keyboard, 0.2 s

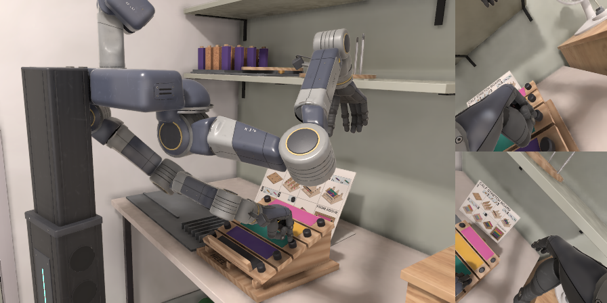R 296 150 980, 0 100 0, 66 0 75, 96, tips 15 -12 123, 21 106 124, 4 106 125, -13 107 122, -28 104 102. L 181 466 999, 43 88 20, -74 47 -48, 0, tips 21 -44 80, 17 -48 125, 6 -43 74, -10 -40 66, -23 -39 60. Base. Camera 604, 0 21 98, 100 -2 0

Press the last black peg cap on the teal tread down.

L> d3 f12 w3
